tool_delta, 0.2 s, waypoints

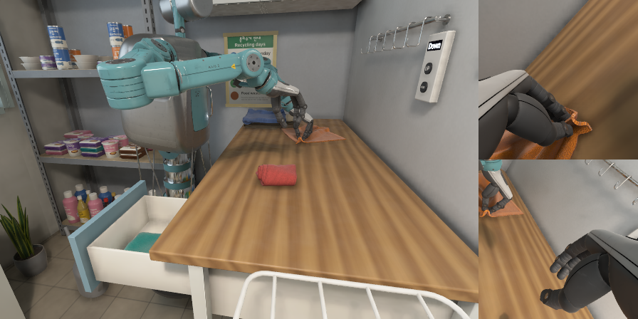R 151 156 729, 25 96 11, 88 -27 40, 28, tips 15 25 124, 21 68 126, 5 68 126. L 274 299 1044, -1 100 1, -97 -1 23, 0, tips 14 -34 125, 21 -50 125, 8 -49 125. Base. Camera 1163, -1 36 93, 100 2 0

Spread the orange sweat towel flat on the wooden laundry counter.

R499500501499500501501t500501500i500499500m500500500 L563505500501501496500t505462482i497524487m497512494 B499500500
